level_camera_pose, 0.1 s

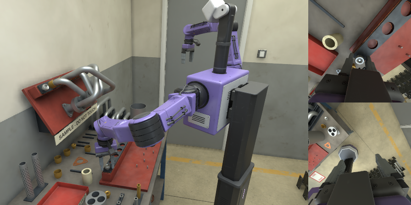R 250 256 1523, 0 100 0, 66 0 75, 94. L -207 630 790, 0 100 0, 95 0 32, 38. Base. Camera 1523, 1 36 93, 100 -2 0
R563564631500600500566500575094 L448658448500600500595500532038 B500500500

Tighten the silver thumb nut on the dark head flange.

L448658448500600500588500548038
